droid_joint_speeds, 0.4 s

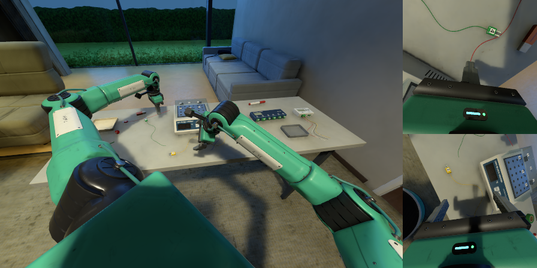R joints 72 -17 -73 88 -119 74 -36, 417 361 123, 6 61 -79, 71 53 47, 110. L joints 45 89 -46 79 -91 89 -21, 458 738 51, -1 0 -100, 18 98 -1, 0. Torso joints 518. Camera 115 61 515, 54 50 -67, 68 -74 0

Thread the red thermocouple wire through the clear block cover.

[0.00, 0.00, 0.00, 0.00, 0.00, 0.00, 0.00, 0.00, 0.00, 0.00, 0.00, 0.00, 0.00, 0.00, 0.00, 1.00, 0.000]
